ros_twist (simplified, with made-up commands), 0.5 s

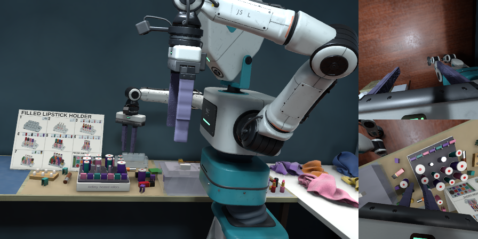R 392 -481 940, 2 0 -100, 90 -43 2, 31. L 306 398 1242, 0 0 -100, 0 -100 0, 128. Base. Camera 410 1096 1390, -15 -97 -18, -99 14 9

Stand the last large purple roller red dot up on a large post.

right_twist: {linear: {x: -0.132, y: -0.003, z: -0.115}, angular: {x: 0.00, y: 0.01, z: -0.02}}
right_gripper: {position: 0.063}
left_twist: {linear: {x: 0.000, y: 0.000, z: 0.000}, angular: {x: 0.00, y: 0.00, z: 0.00}}
left_gripper: {position: 0.128}
cmd_vel: {linear: {x: 0.000, y: 0.000}, angular: {z: 0.000}}
